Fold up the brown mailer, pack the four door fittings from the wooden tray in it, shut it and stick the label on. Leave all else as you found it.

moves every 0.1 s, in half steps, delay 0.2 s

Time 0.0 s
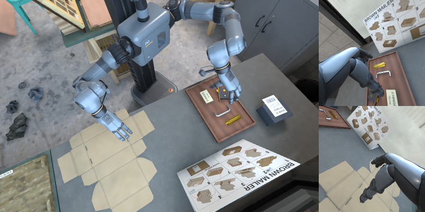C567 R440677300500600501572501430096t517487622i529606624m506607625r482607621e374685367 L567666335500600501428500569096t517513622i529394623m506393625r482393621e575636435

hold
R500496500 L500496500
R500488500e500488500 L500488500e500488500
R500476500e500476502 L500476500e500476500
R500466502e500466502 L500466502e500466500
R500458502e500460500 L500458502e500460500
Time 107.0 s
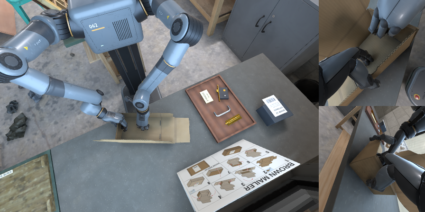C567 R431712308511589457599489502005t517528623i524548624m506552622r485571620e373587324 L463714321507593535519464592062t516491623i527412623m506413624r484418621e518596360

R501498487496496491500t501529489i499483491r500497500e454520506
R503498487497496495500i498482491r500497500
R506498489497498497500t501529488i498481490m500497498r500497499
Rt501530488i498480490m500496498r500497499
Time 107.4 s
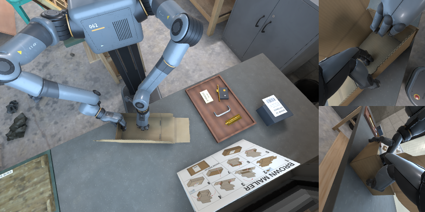C567 R430712308518587454598483505004t517529622i524549624m506551622r486568620e364591325 L463714321507593535519464592062t516491623i527412623m506413624r484418621e518596360

hold
R506498491496498499500
R503500497478500501500t500524491i499484492m500497498r500499501e500512498
R502504502462500504500t499520493i499486494m500498499r500500501e493532497
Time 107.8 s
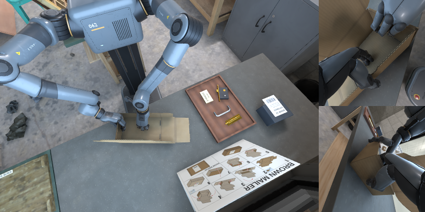C567 R430712308519587454598482506004t517530623i524549624m506551622r486565619e363592325 L463714320507593535519464592062t516491623i527412623m506413624r484418621e518596360

R502510500472500504500t498517495i499487495m500499499e489534498
R502518498488500501500t498515495i499489495r500499500e489530498
R501522496t498514496e489524498
R499524494t502515496i499490496m500502501e490524500
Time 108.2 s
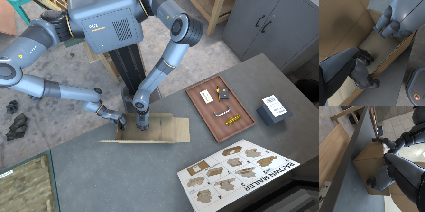C567 R430712308517577439598485509004t516529623i524549625m506552622r486564620e361597325 L463714320507593535519464592062t517491623i527412623m506413624r484418621e518596360

R499524494t503515496i499491496e496522499
R499524494t503514496
Rt503513497i499491497
hold
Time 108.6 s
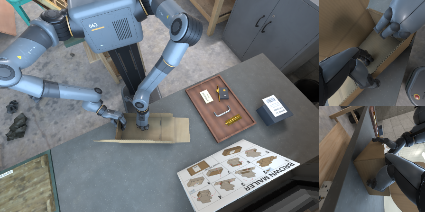C567 R430713308517577439598484508006t515528623i524549624m506552622r486563620e359599326 L463714321507593535519464592062t517490623i527411623m506413624r484418621e518596360

hold
R499526494496498501500i499492497e498526498
R499528494e494530499
Rt503513497
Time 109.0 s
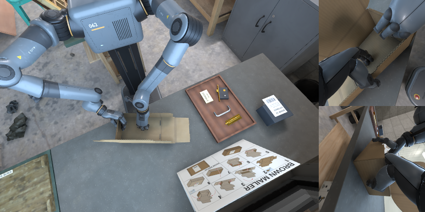C567 R430713308517577439598484508006t515528623i524549624m506553622r486563620e359599326 L463714321507593535519464592062t517490623i527411623m506413624r484418621e518596360

R497530495t502510498i500494498
R499530494495500503500t501503499i500498499
R499530494495502505500t500499500i500501500r500501500e503524495
R499530494495502505500t500499500m500502500r500502500e496532499
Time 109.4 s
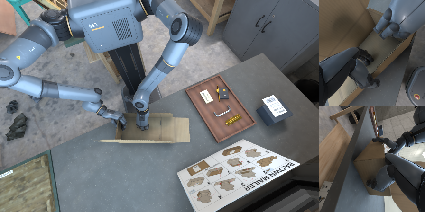C567 R430713308517577439598484508006t515528623i524548624m506553622r486563620e357599326 L463714321507593535519464592061t517490623i527411623m506413624r484418621e518596360

R497530495493502506500t501499500i500502501m500503500r500503500e500530498
R497528495493502506500t501499500i500504501m500504500r500503500e511522494
R497528495493504508500t501495500i501509501m500508501r499506500e520516490
R497528495491504508500t501492500i502518499m500511501r499507501
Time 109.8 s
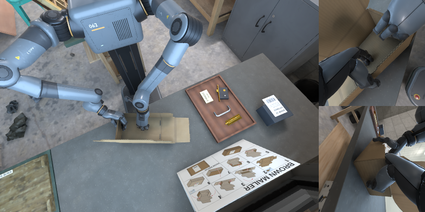C567 R430713308515578440599486507010t515525623i524549624m506555622r486565620e355600327 L463714321507593535518464592062t517490623i527411623m506413624r484418621e518596360

R499528494491504508500t501495500i502523497m500509501r500505501
R499528494491506508500t501500500i502523496m500506501r500501501
R499526496t501503501i502516497r500498500
R499516496489502504500t501505501i501509499r500496500
